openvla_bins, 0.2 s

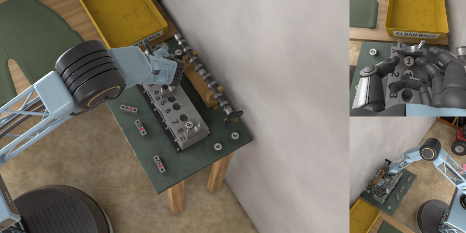R -101 -213 1528, -31 -25 92, 86 -47 17, 40, tips 0 -33 176, 30 60 178, 0 30 179, -30 -25 119. Base. Camera 2252, -1 -39 -92

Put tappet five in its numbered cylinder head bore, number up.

128 126 123 128 128 128 66 128 128 128 128 128 128 128 128 128 128 128 128 128 128 128
